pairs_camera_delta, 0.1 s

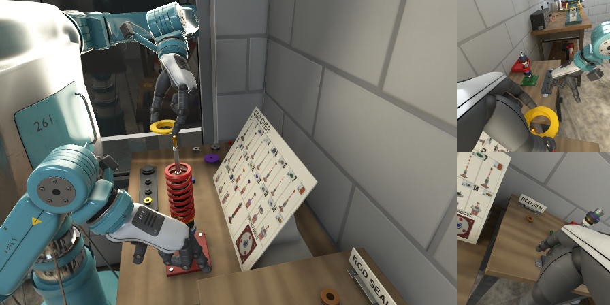R -94 183 492, 2 78 62, 99 8 -14, 72, tips 15 -12 123, 16 105 124, 6 44 74. L -123 -57 584, -32 94 15, -73 -34 58, 34, tips 15 -12 124, 15 -78 125, 6 -44 63. Base. Camera 1329, 0 -86 -51

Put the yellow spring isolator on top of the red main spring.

R: position x=+0 y=+0 z=+0 grip=-1 thumb thumb_x=+0 thumb_y=+0 thumb_z=+0 index index_x=+0 index_y=+0 index_z=+0 middle middle_x=+0 middle_y=+0 middle_z=+0 | L: position x=+15 y=+6 z=+8 rotation rx=+0.0 ry=-1.5 rz=-1.0 grip=-15 thumb thumb_x=+1 thumb_y=-14 thumb_z=-2 index index_x=+1 index_y=+14 index_z=-2 middle middle_x=+0 middle_y=+0 middle_z=+0 | base forward=+0 left=+0 turn_left=+0.0
